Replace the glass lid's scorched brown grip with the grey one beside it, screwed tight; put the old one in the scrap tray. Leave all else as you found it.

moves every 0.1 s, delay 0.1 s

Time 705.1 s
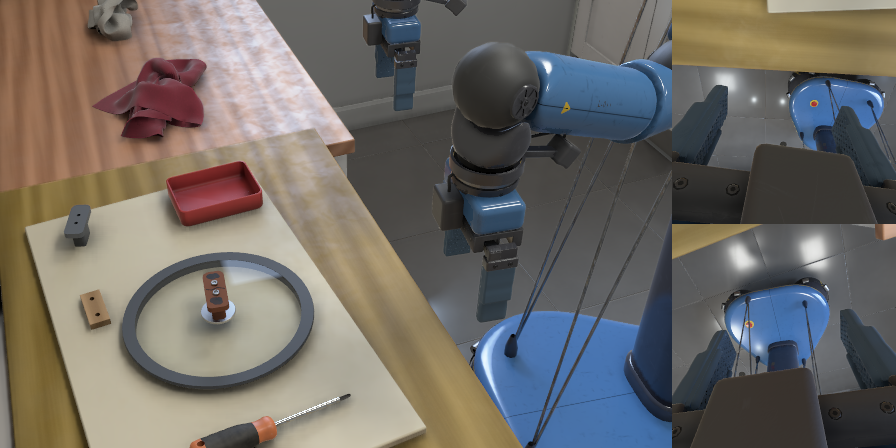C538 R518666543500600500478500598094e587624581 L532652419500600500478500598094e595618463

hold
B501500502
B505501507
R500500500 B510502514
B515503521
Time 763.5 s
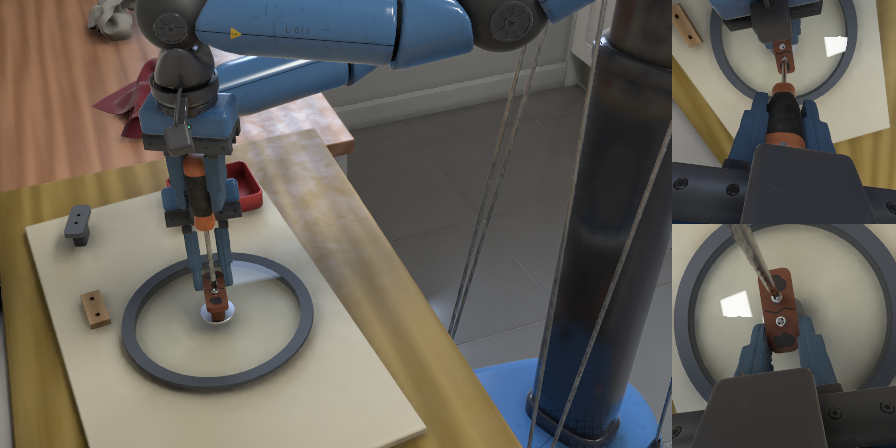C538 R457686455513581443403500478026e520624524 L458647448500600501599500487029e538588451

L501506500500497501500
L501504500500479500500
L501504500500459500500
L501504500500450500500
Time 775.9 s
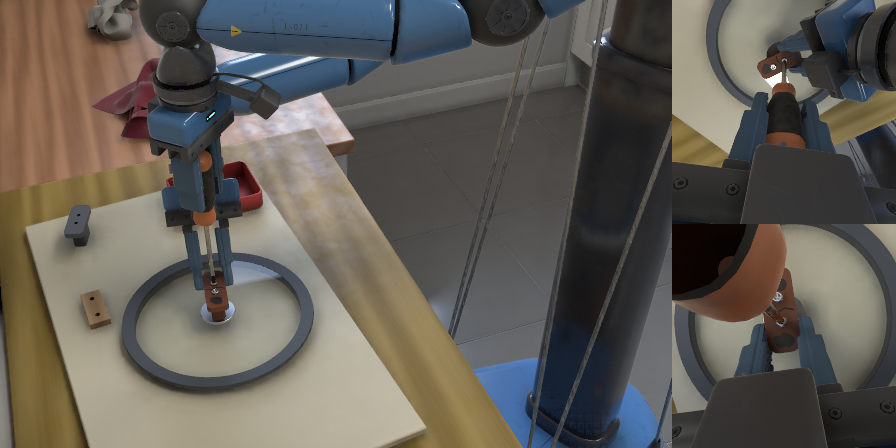C538 R457686455513581443403499478026e520624524 L458649452499600501533499594029e538588453

L499501500500448501500
L499501499500448500500
L499501499499448500500
L500501499499449501500
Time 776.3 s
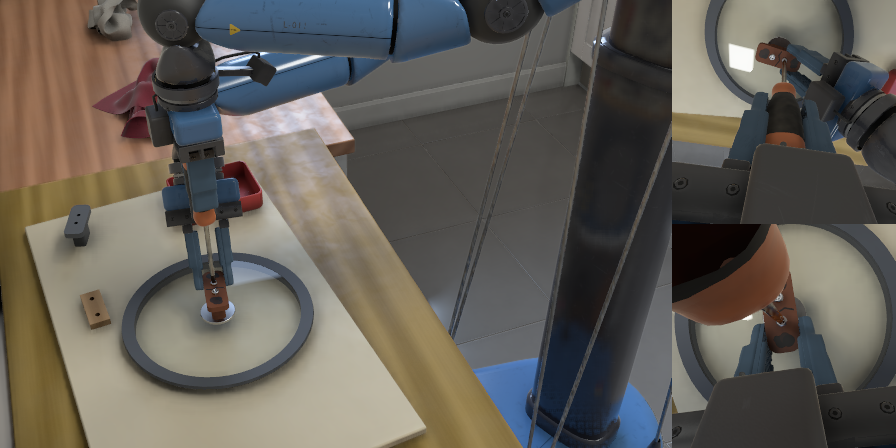C538 R457686455513581443403499478026e520624524 L457649452500600500457500590029e537587454

L500501499499449501500
L500501499499448501500
L500501499499448500500
L500501499499449500500
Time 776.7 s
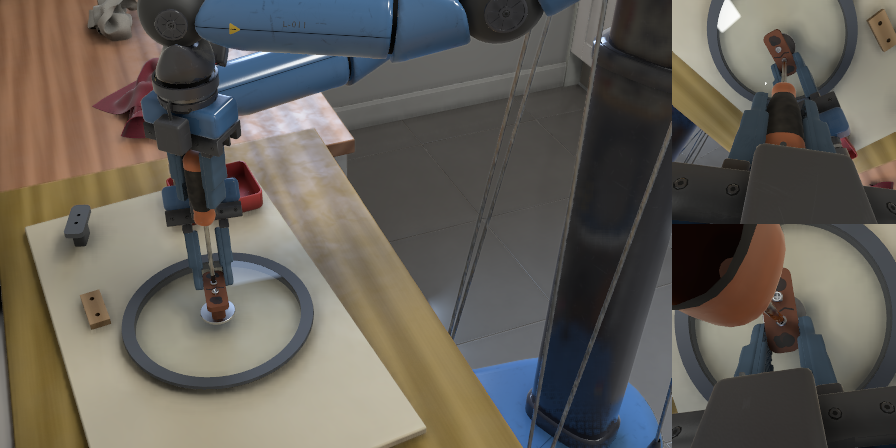C538 R457686455513581443403499478026e520624524 L457649452500600500406500534029e537587454

L500501499499448500500
L501501499499448500500
L501501499499449500500
L501501500499448500500
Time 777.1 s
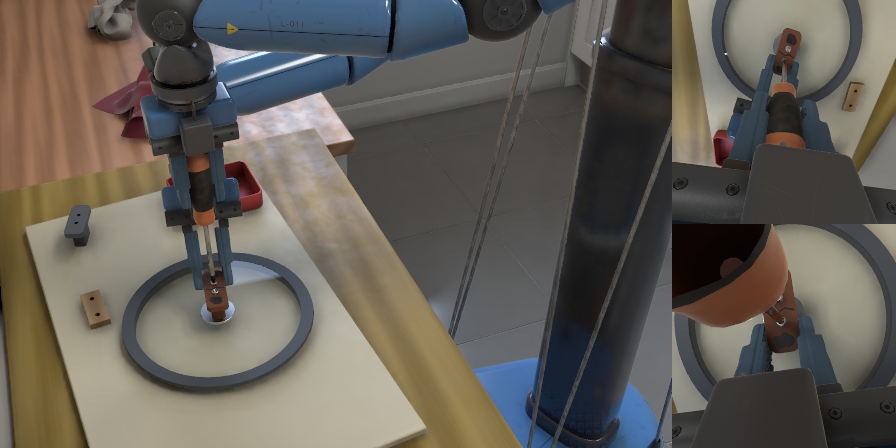C538 R457686455513581443403499478026e520624524 L457649452501600500410501457029e537587454

L501501500499448500500
L501501500499449500500
L501501500499452499500
L500497499500470499500
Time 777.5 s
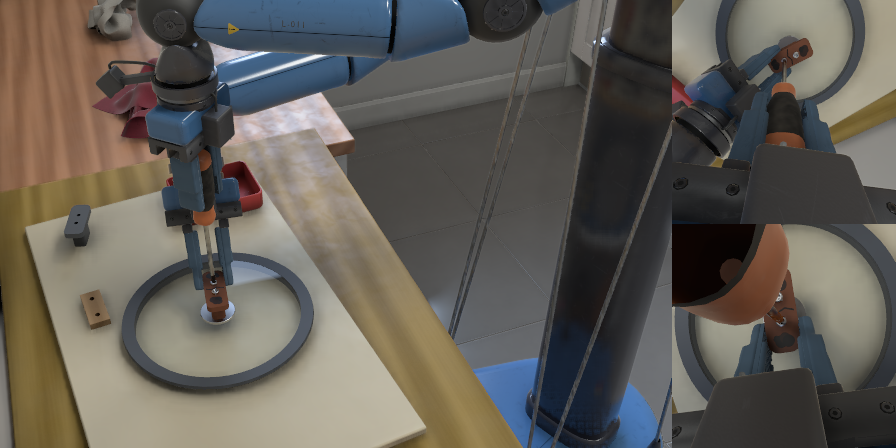C538 R457686455513581443403499478026e520624524 L457649452500600500465500406029e537587454

L501494499500493500500
L501494500499520500500
L501496501499541500500
L500498501500550500500
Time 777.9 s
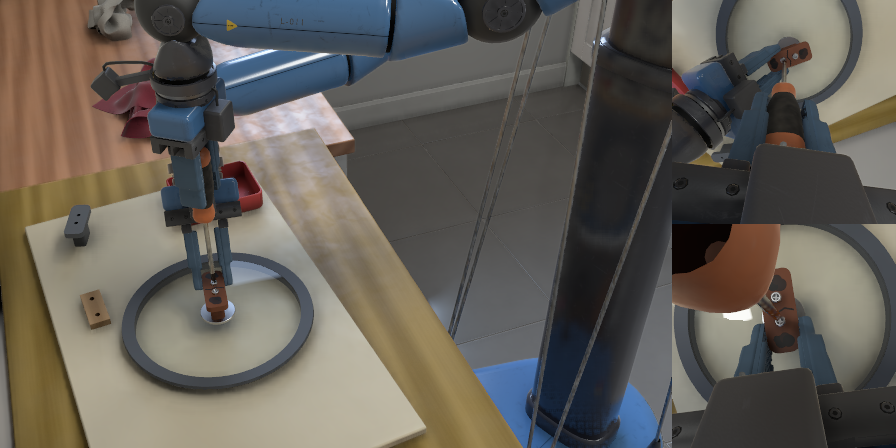C538 R457686455513581443403499478026e520624524 L458647452501600500461500408029e537587454

L500499500500552500500
L500499500500552500500
L500499500500551500500
L500499500500551500500
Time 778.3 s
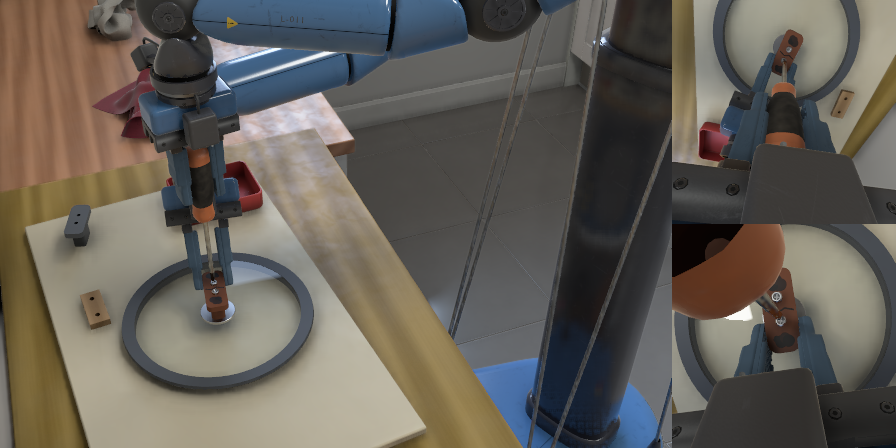C538 R457686455513581443403500478026e520624524 L457647452501600499407500462029e537587454

L501499500500552500500
L501499500500552500500
L500499500500551500500
L500499500500551500500
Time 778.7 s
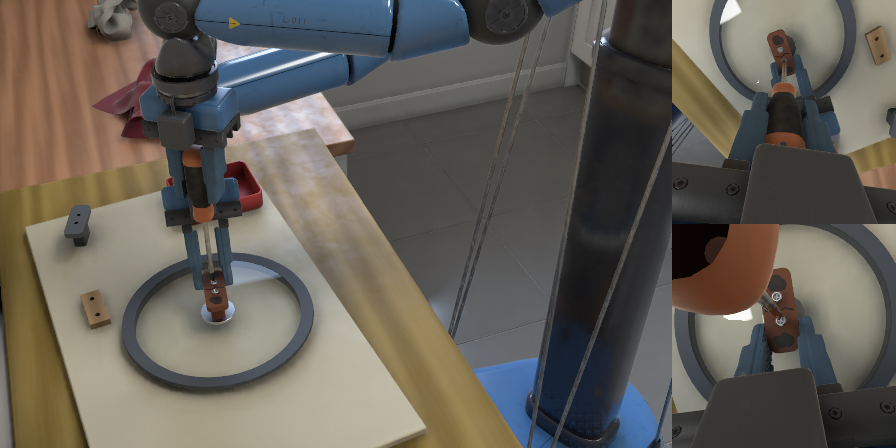C538 R457686455513581443403499478026e520624524 L457647452500600499408500539029e538588454

L500499501500552500500
L501499501500552500500
L501499500500552500500
L501500500500551500500
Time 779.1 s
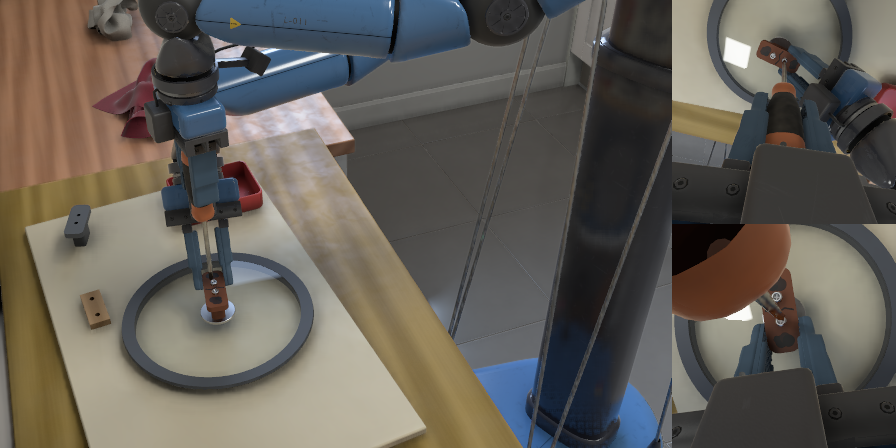C538 R457686455513581443403500478026e520624524 L457647452499600500462500593029e538588454

L500500500500551500500
L500499501500552500500
L500498501500552500500
L501499500500551500500
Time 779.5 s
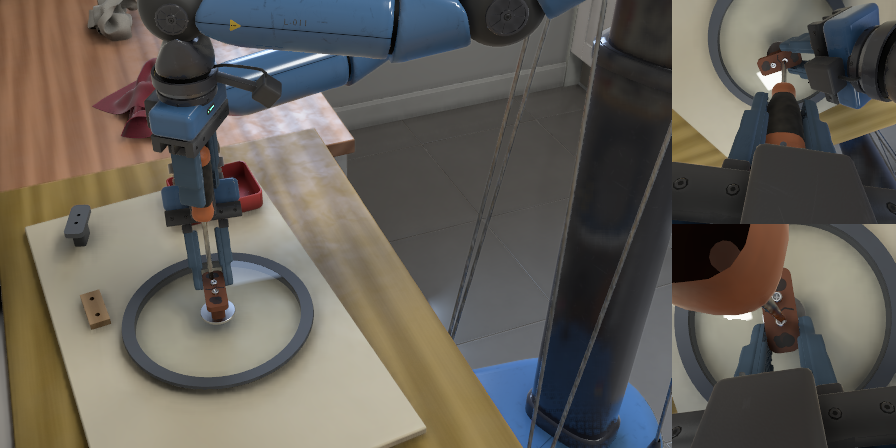C538 R457686455513581443403500478026e520624524 L457647452499600501539500592029e538588454

L501499500500551500500
L501499500500552501500
L500499500500552501500
L500500500500552500500
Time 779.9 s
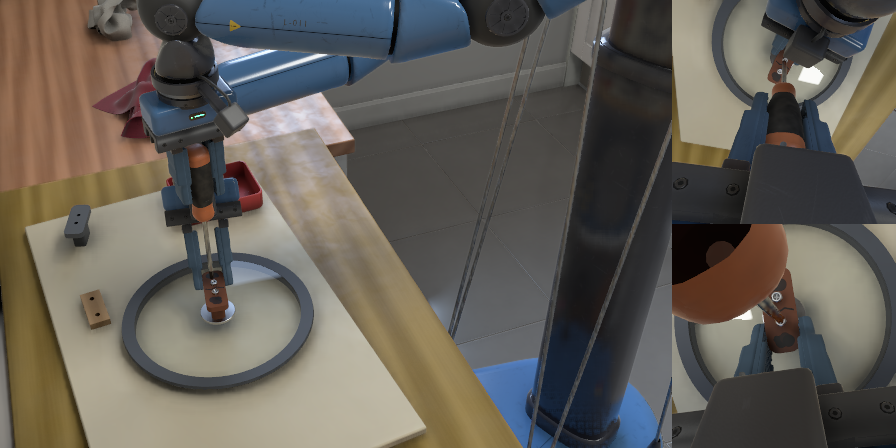C538 R457686455513581443403499478026e520624524 L457647452499600501593500538029e538588453

L500499500499548500500
L501499500499529500500
L501499501500510500500
hold
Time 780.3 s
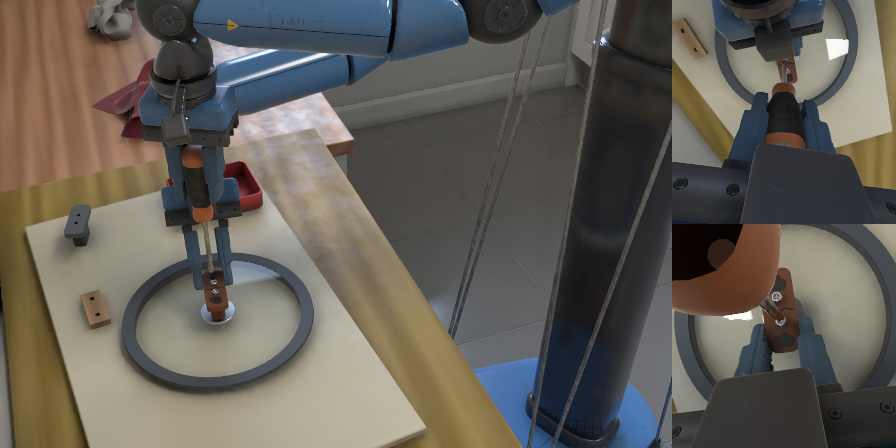C538 R457686455513581443403500478026e520624524 L457647452500600501599500483029e537587453

hold
L500501501
L501503501
L501504501
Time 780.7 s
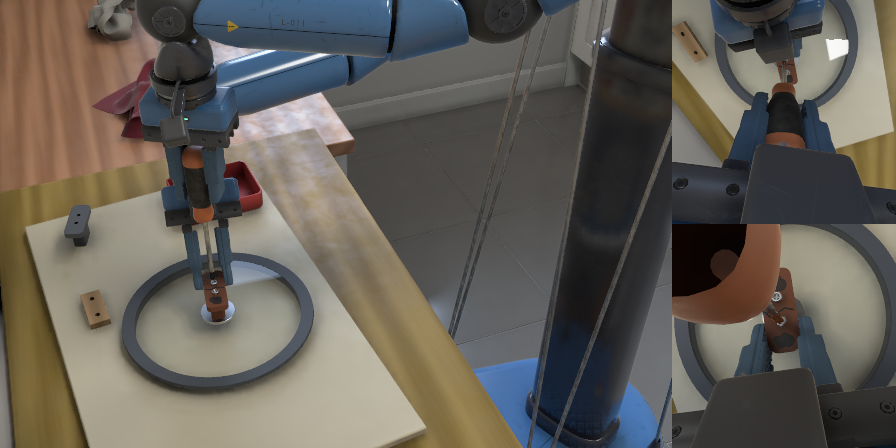C538 R457686455513581443403499478026e520624524 L457648453500600501599500483029e537587454

L500504500500497501500
L500503501501479501500
L500502501501459500500
L500502501501450500500
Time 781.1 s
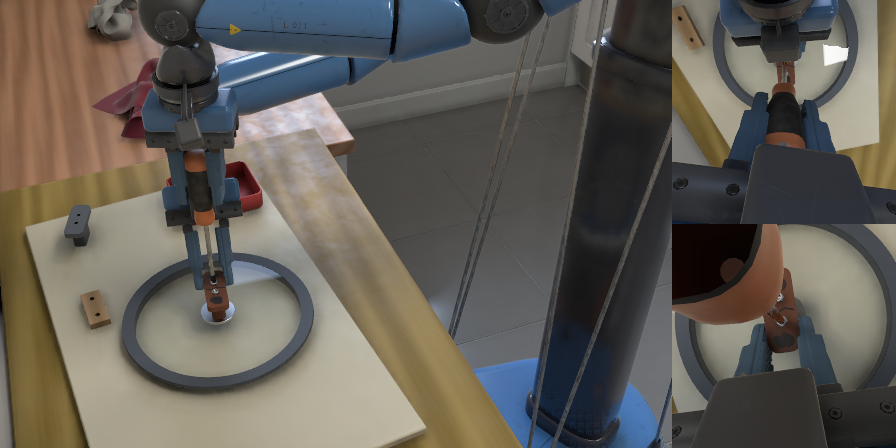C538 R457686455513581443402499478026e520624524 L458649452500600501600500505029e537587454

L500502501501448501500
L500502501500447501500
L499502501500447501500
L499502500501448501500
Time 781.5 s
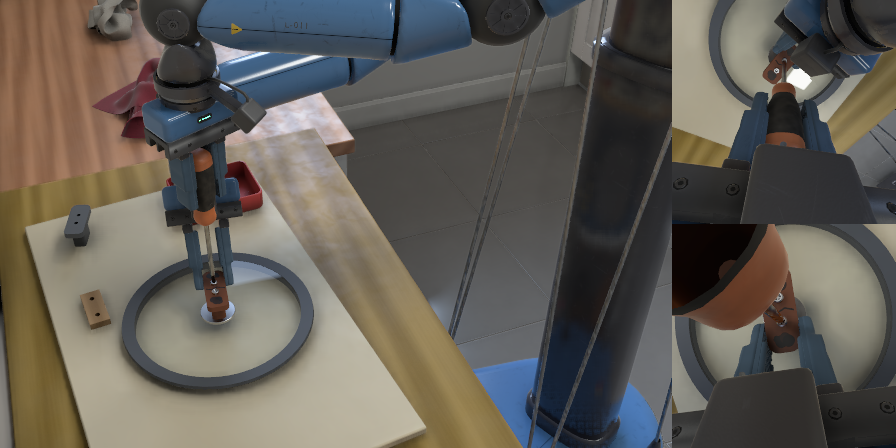C538 R457686455513581443403499478026e520624524 L458649453499600500567500574029e538588454

L499502500501448501500
L499502500500448501500
L500502500500448501500
L500502500500447501500
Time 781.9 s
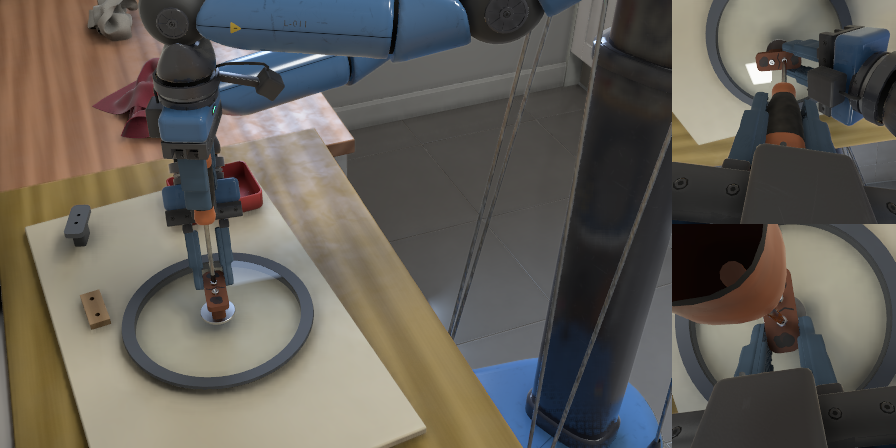C538 R457686455513581443403499478026e520624524 L458649453500600499496500600029e538588454

L500502500500447501500
L500502500500448501500
L500502499500448501500
L500502499500448500500
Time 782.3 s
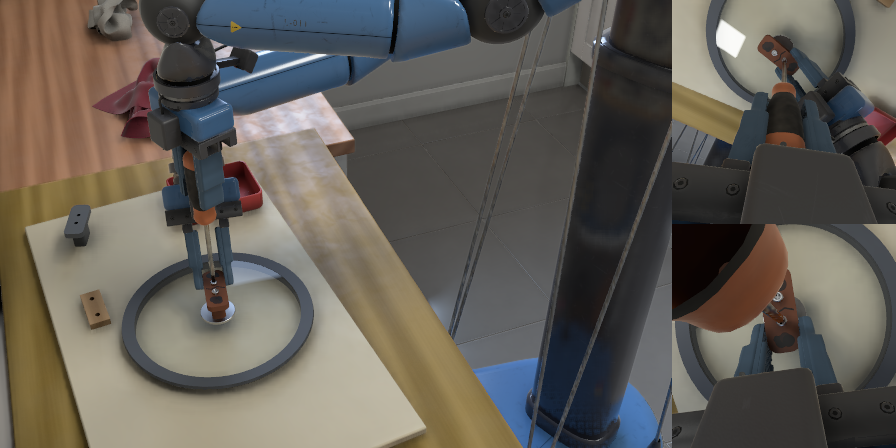C538 R457686455513581443403499478026e520624524 L458649453500600499426500568029e538588454

L500502499500448500500
L500502500500447500500
L500502500500447500500
L501502500500448500500
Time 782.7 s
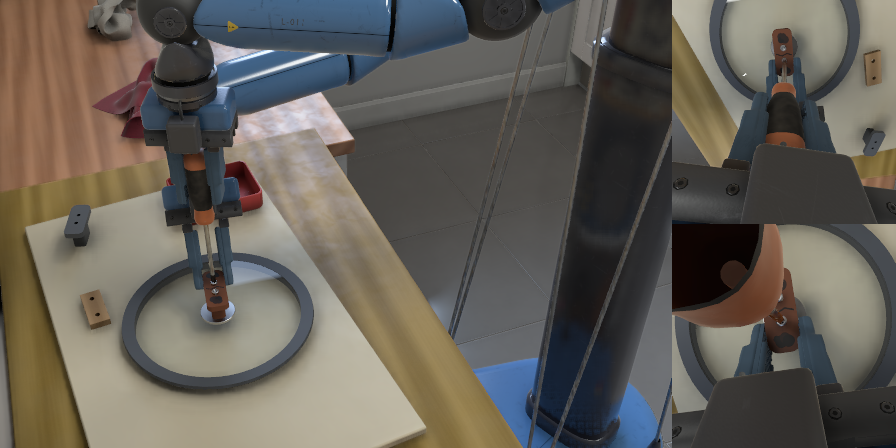C538 R457686455513581443403499478026e520624524 L457649453501600499400501495029e537587454

L501502500500448500500
L501502500500448500500
L501502500500447500500
L501502500500447500500
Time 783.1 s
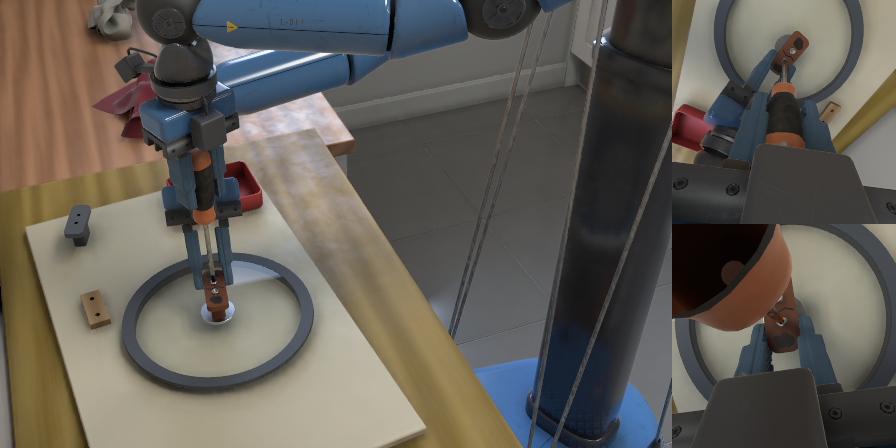C538 R457686455513581443403499478026e520624524 L457648453501600500432500426029e537586454

L501501500500451500500
L501498500500470500500
L501494500500493499500
L501494500500520499500
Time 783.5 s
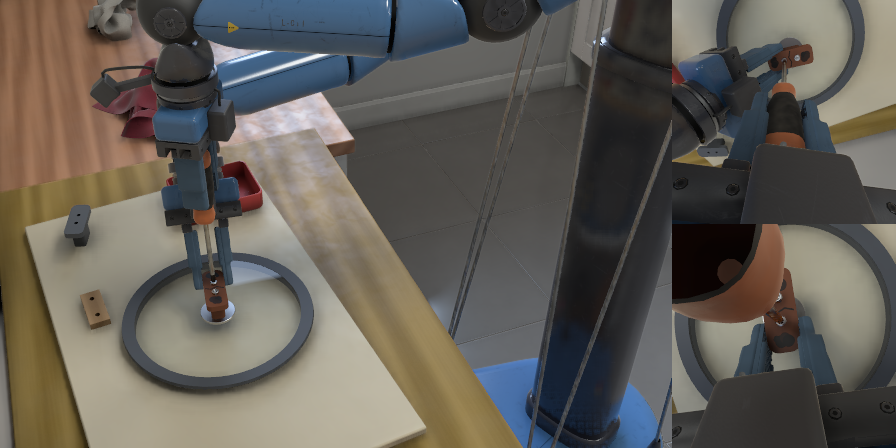C538 R457686455513581443403499478026e520624524 L458648453501600500481500402029e537587454

L500496500500541500500
L500499501500550500500
L500499500500551500500
L500499500500551500500
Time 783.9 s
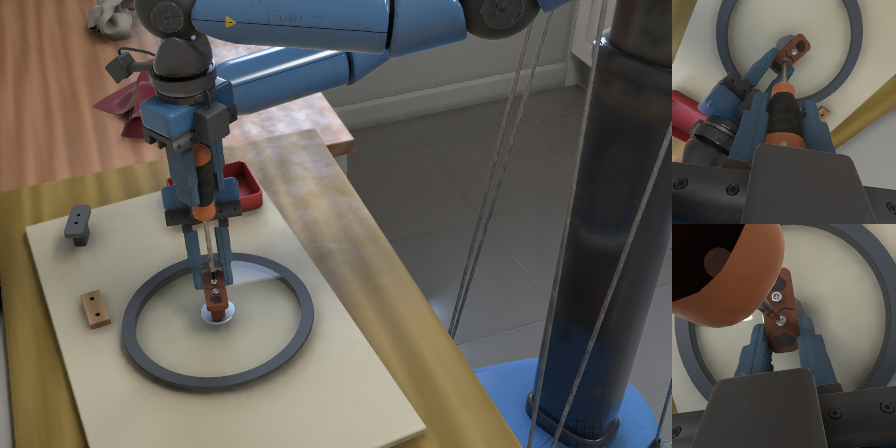C538 R457686455513581443403499478026e520624524 L457647453501600499429500430029e537586454

L500499500500551500500
L500499500500552500500
L501499500500552500500
L501499500500551500500
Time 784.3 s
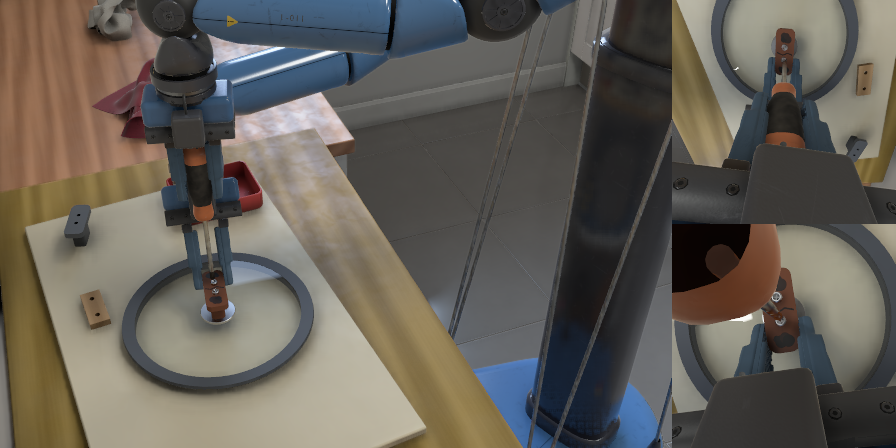C538 R457686455513581443403499478026e520624524 L457647453500600499400500501029e537587454

L500499500500551500500
L500499500500552500500
L500500500500552500500
L501500500500551500500
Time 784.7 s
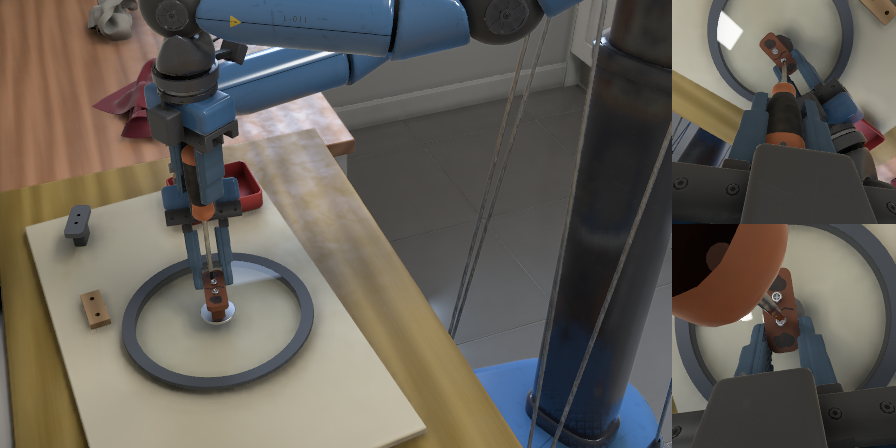C538 R457686455513581443403499478026e520624524 L457647453499600499430500571029e538588454

L501499500500551500500
L500499500500552500500
L500499500500552500500
L500499501500551500500
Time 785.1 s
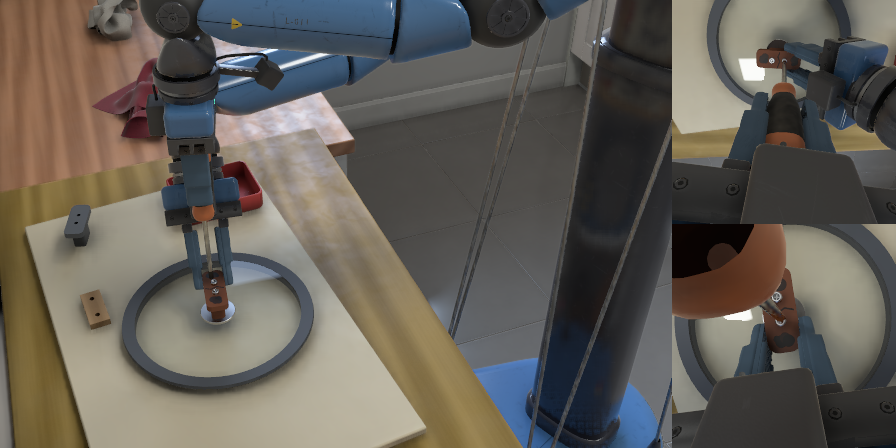C538 R457686455513581443403499478026e520624524 L457647453499600500500500600029e538589454

L501500501500551500500
L501499500500552500500
L500499500499552500500
L500499500499552500500
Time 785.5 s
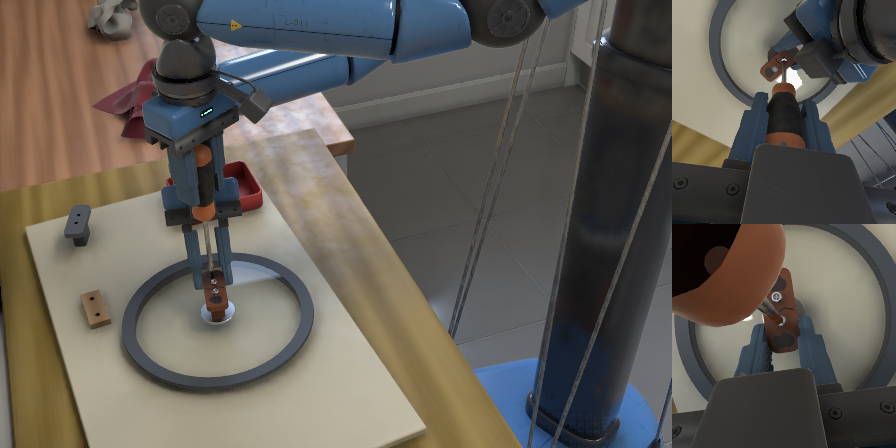C538 R457686455513581443403499478026e520624524 L457647453499600501571500571029e538588454

L501499501500552500500
L501499501500551500500
L500499500500548500500
L500499500500530500500
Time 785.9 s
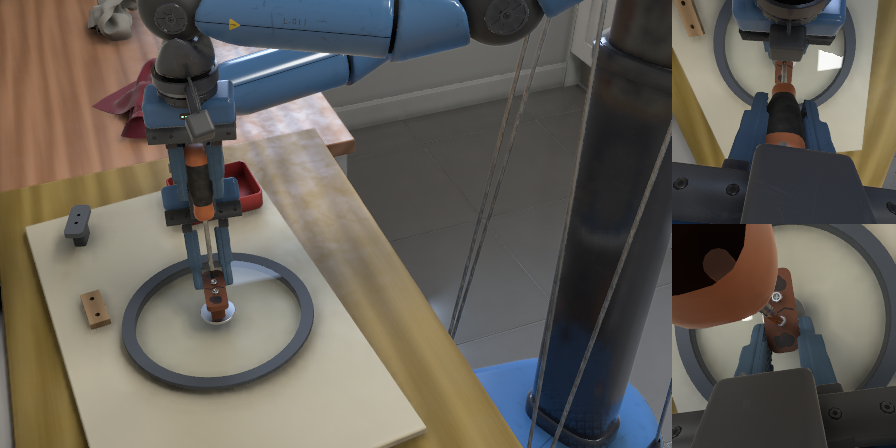C538 R457686455513581443403499478026e520624524 L458647453500600501600500501029e538588454

hold
L501500500500502500500
hold
L500499500
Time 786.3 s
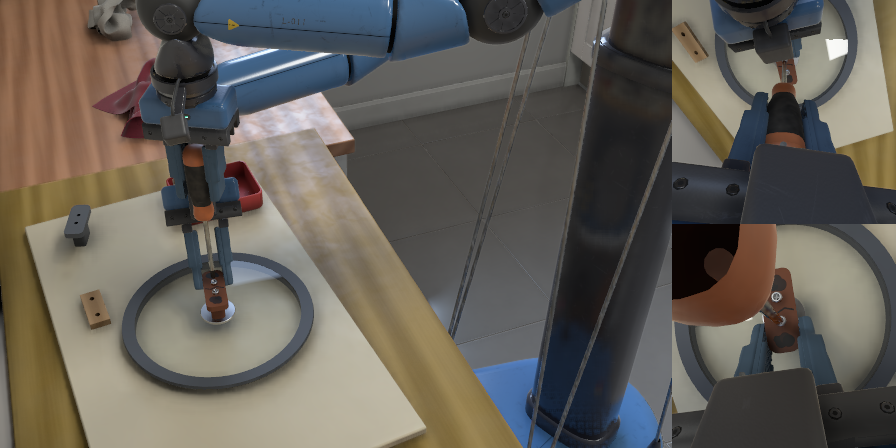C538 R457686455513581443403499478026e520624524 L458647453500600501598500482029e537587454

hold
hold
L500501500
L500503500
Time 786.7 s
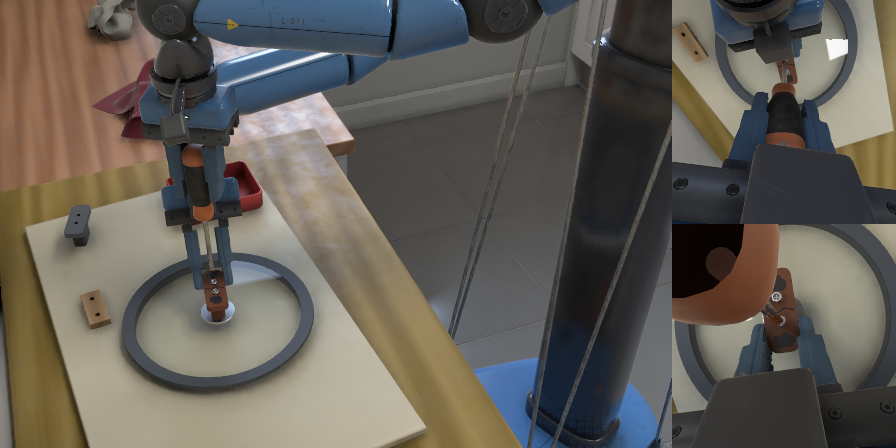C538 R457686455513581443403499478026e520624524 L457647453500600501598500483029e537587454

L500504500
L500503500500496501500
L500502500501478501500
L500501500501459501500
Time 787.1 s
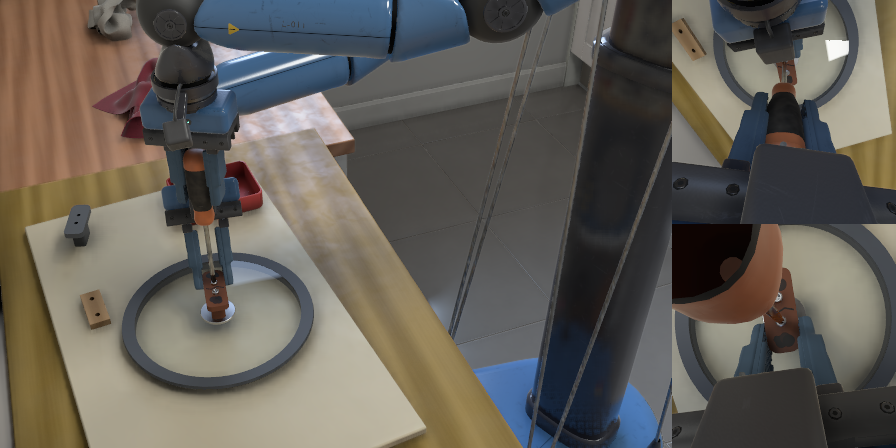C538 R457686455513581443403499478026e520624524 L457648452500600501599500489029e537587454

L499501501500450501500
L499501501500448500500
L499501500501448501500
L499501500501448501500
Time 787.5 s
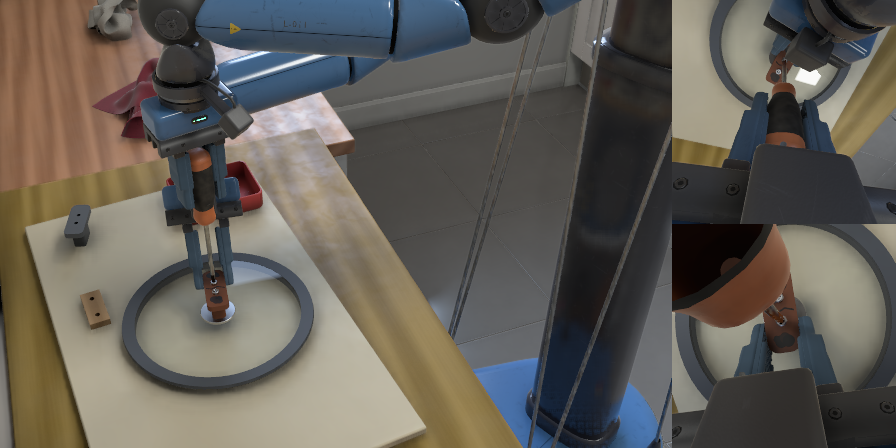C538 R457686455513581443403499478026e520624524 L458648453500600500580500560029e537587454

L499501500500449501500
L499501500500449501500
L499501500500448501500
L499501500500448501500
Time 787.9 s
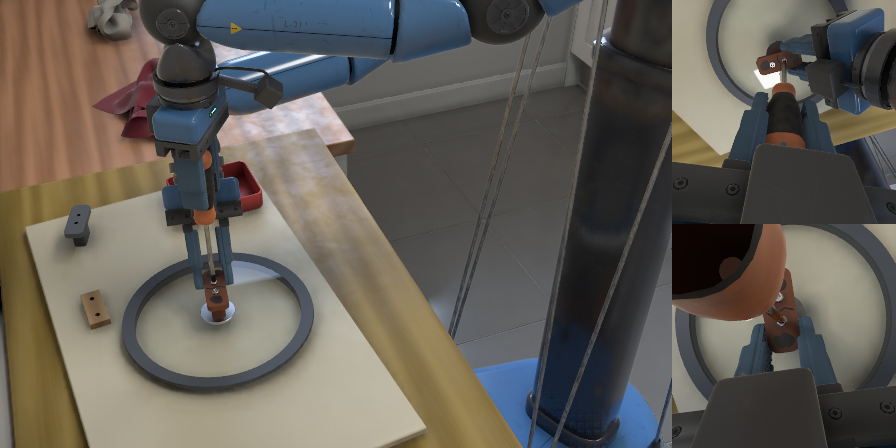C538 R457685455513581443403499478026e520624524 L458648453500600500515500599029e538588454

L499501500500448501500
L499501499499448501500
L500501499499449501500
L500501499499449501500
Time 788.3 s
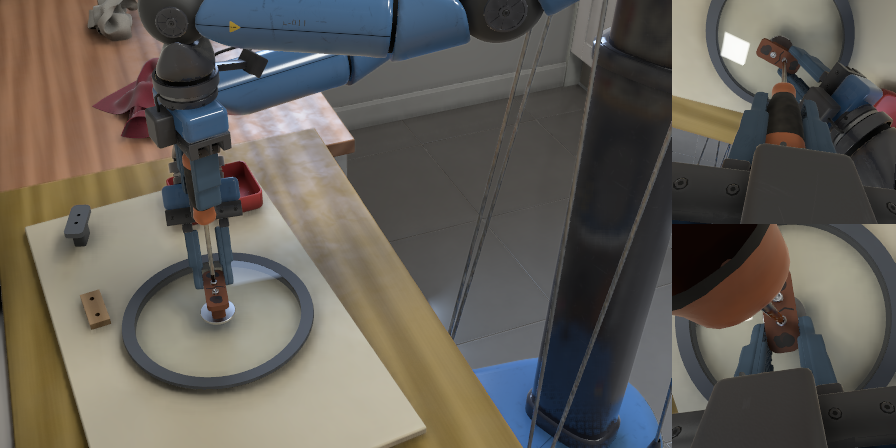C538 R457685455513581443403499478026e520624524 L457648453500600499440501580029e537587454

L500501499499448501500
L500501499499448500500
L500501499500448500500
L500501499500448500500
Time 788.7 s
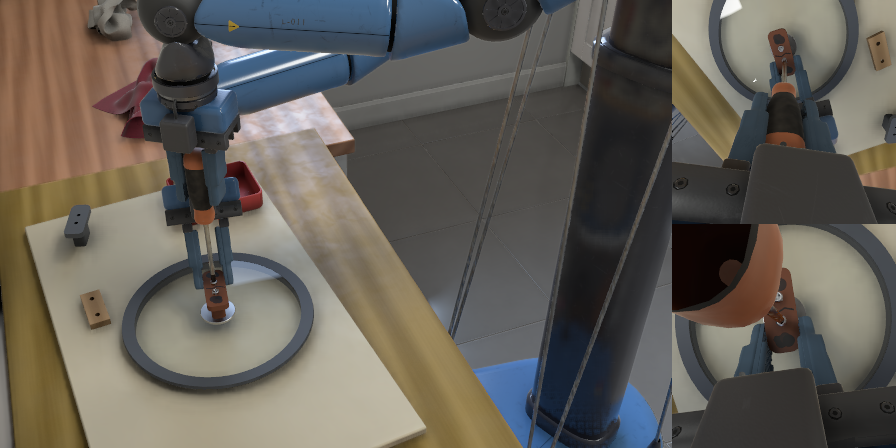C538 R457685455513581443403499478026e520624524 L457648453500600499401501514029e537587454

L500501499499449500500
L500501500499449500500
L501501500499448500500
L501501500500448500500
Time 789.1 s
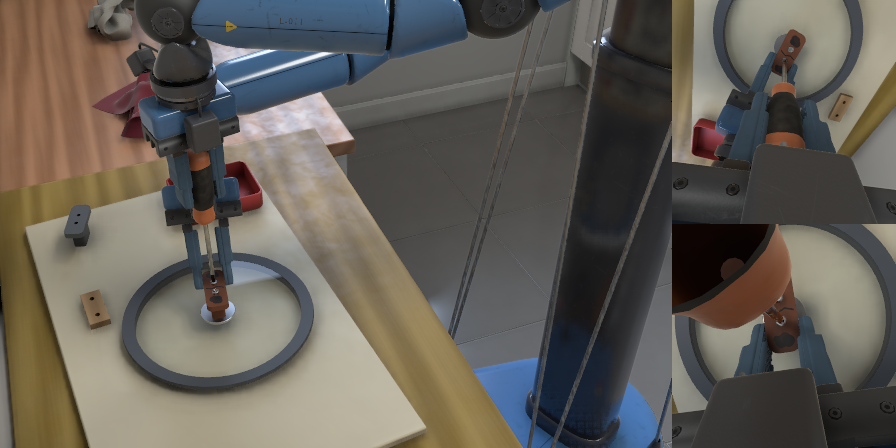C538 R457686455513581443403499478026e520624524 L457648453501600500420501440029e537586454

L501501500500448500500
L501501500500452500500
L501497500500471500500
L501494500500493499500
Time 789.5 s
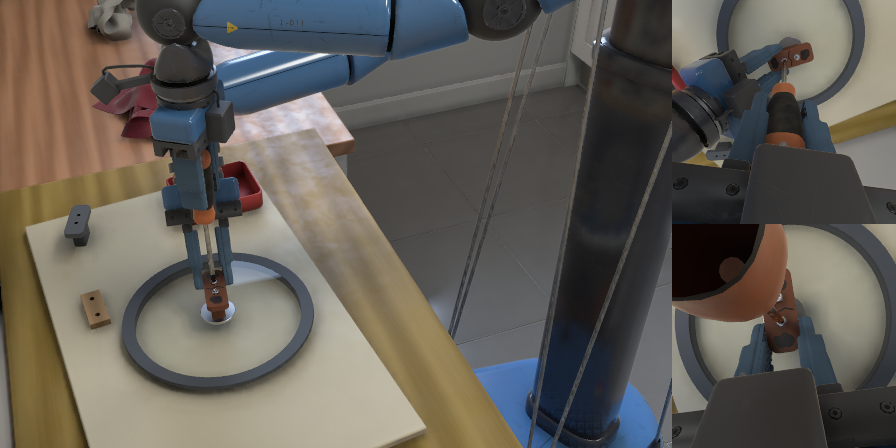C538 R457686455513581443403499478026e520624524 L457648452501600500479500402029e537587454

L500494500500520499500
L499496500500541500500
L501498500500550500500
L501499500500551500500
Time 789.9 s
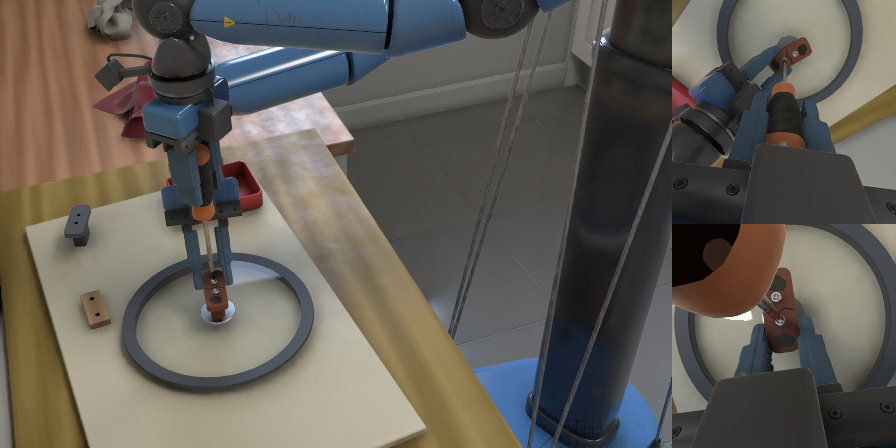C538 R457686455513581443403499478026e520624524 L457647452501600500444501417029e536586454

L500500500500551500500
L500499500500552500500
L500499500500552500500
L500499500500552500500
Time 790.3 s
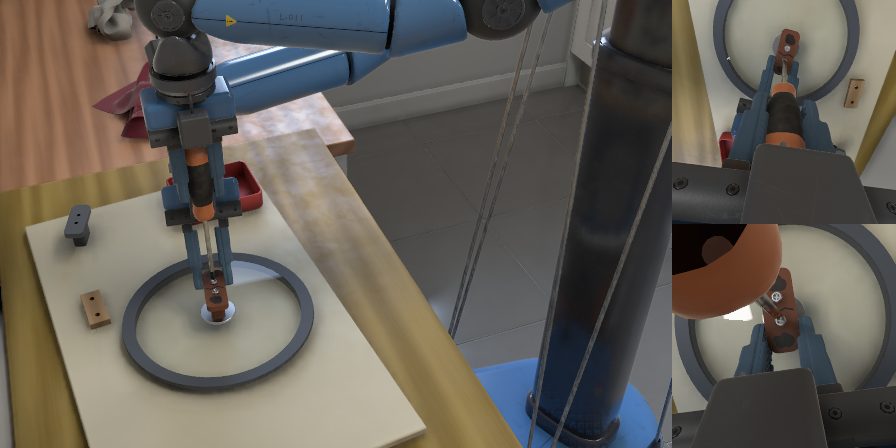C538 R457686455513581443403499478026e520624524 L457647452501600499402501481029e537587454

L500499500500551500500
L501499500500551500500
L501499500500552500500
L500499500500552500500
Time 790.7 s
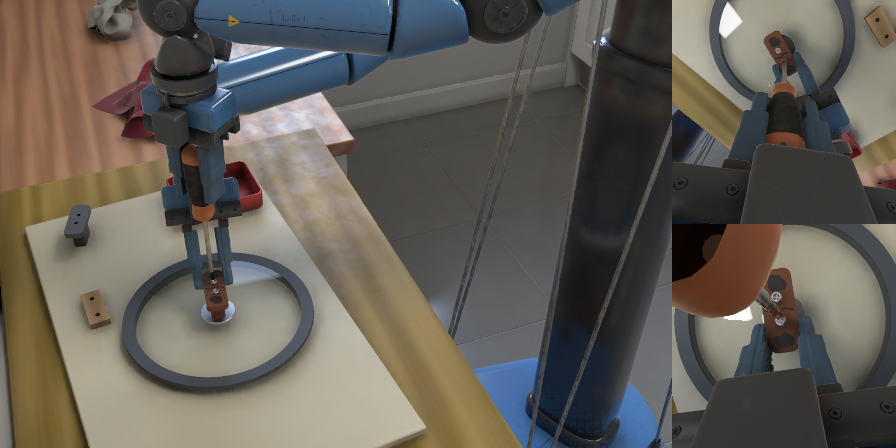C538 R457686455513581443403499478026e520624524 L457647452500600499417501556029e538588454

L500500500500551500500
L500500500500551500500
L501499500500552500500
L501499501500552500500
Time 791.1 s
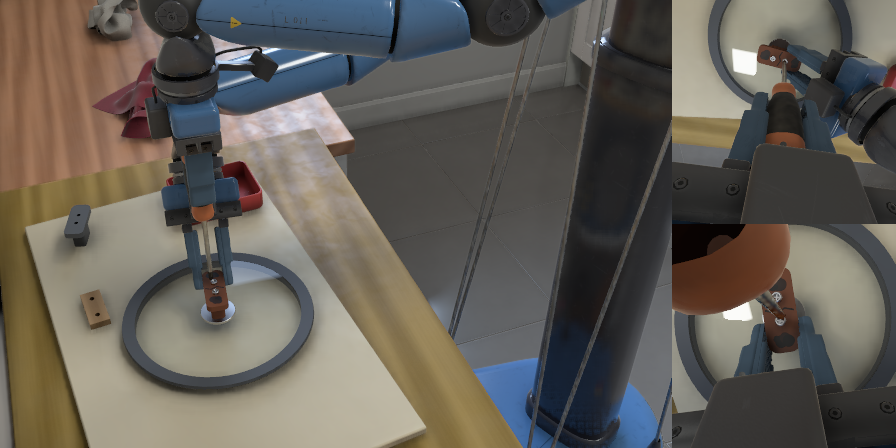C538 R457686455513581443403499478026e520624524 L457647452499600499480500598029e538588454

L501500501500551500500
L500499500500552500500
L500499500500552500500
L500499500500551500500
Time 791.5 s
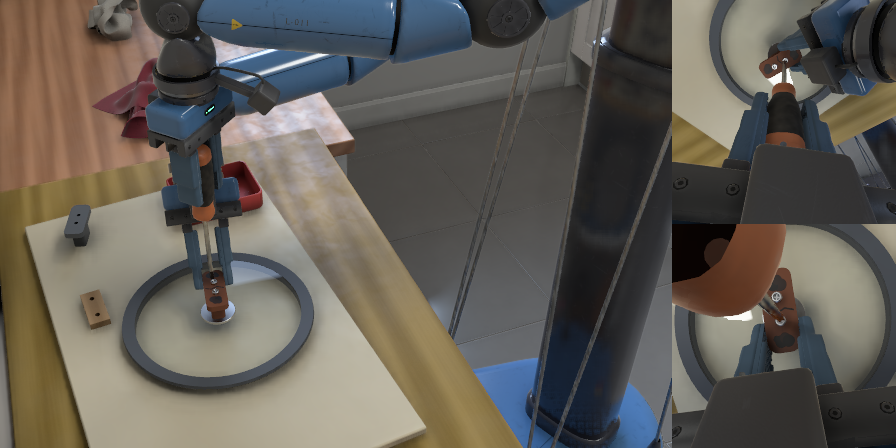C538 R457686455513581443403499478026e520624524 L457647452499600501556500583029e538589454

L501499500500551500500
L501499500500552500500
L501499500500552500500
L500499500500548501500
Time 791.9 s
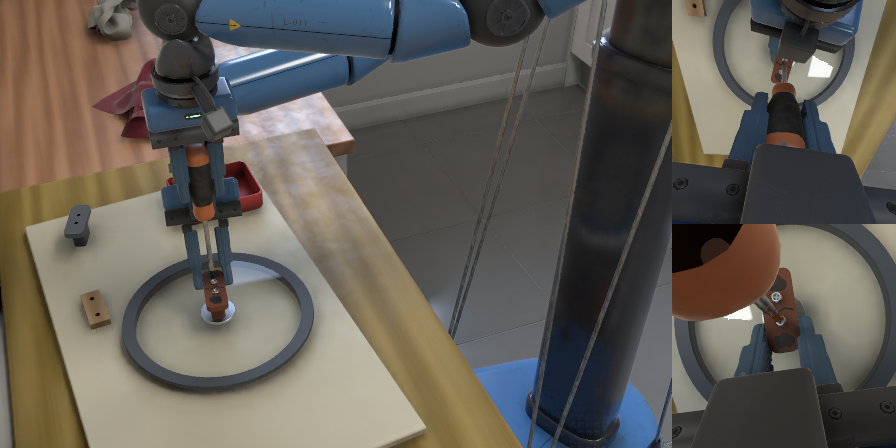C538 R457686455513581443403499478026e520624524 L458647452500600501598500519029e538588453

L500499500500530501500
hold
hold
L501499501500500500500
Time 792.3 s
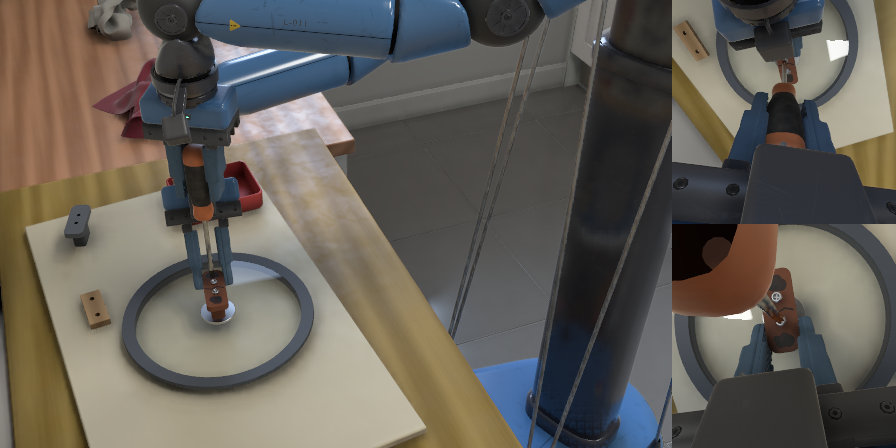C538 R457686455513581443403499478026e520624524 L458647452499600502599501483029e538588453

hold
L500500500
L500502500
L501504500
L501505500
L501504500500497500500
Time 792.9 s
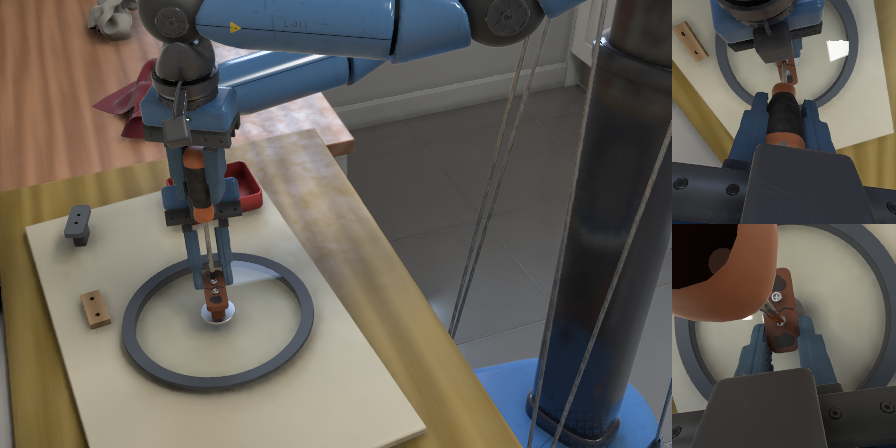C538 R457686455513581443403499478026e520624524 L458648453500600502599501483029e538588453

L500502501500479500500
L500502501500459500500
L500502500501450500500
L500502500501448500500
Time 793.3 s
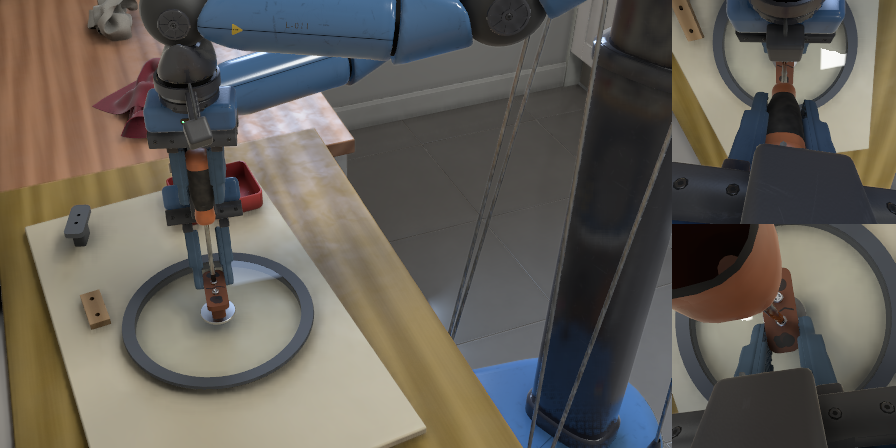C538 R457685455513581443403499478026e520624524 L458648452499600501599501515029e538588454

L500502500501447500500
L500502500500448500500
L500502500500448500500
L500502500500448500500
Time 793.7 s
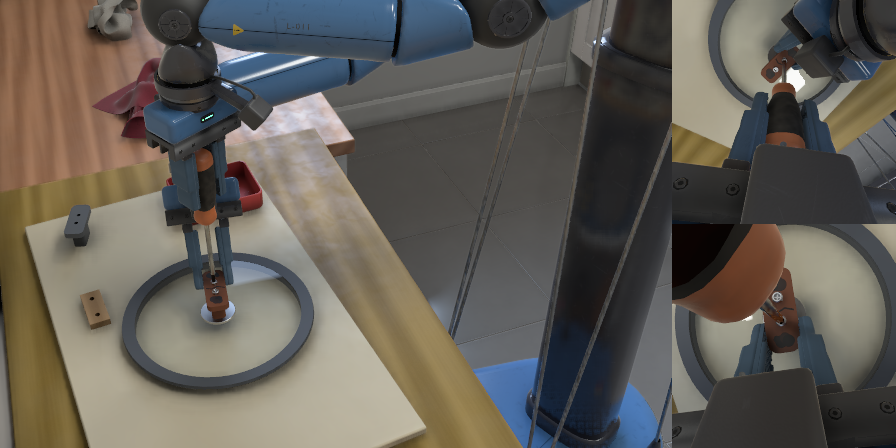C538 R457686455513581443403499478026e520624524 L458648452499600501560500580029e538589454

L500502500500448500500
L500502500500448500500
L500502499500448500500
L500502499499447500500
